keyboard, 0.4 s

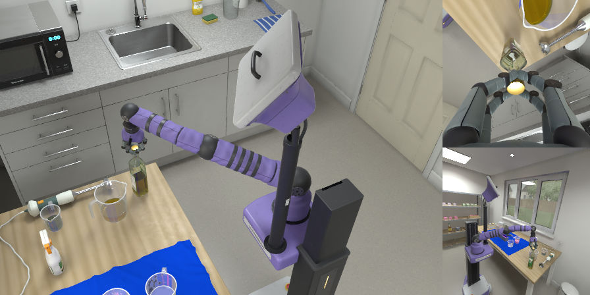R -350 1372 1432, -7 98 21, -99 -9 7, 0, tips 20 -4 143, 18 8 144, -18 12 145, -18 -13 145. Camera 2458, 1 69 73, 100 -2 0

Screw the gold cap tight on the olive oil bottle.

> d1 r9 z20 thumb 1 -28 7 index 0 35 12 middle 0 31 11 ring 0 -31 12
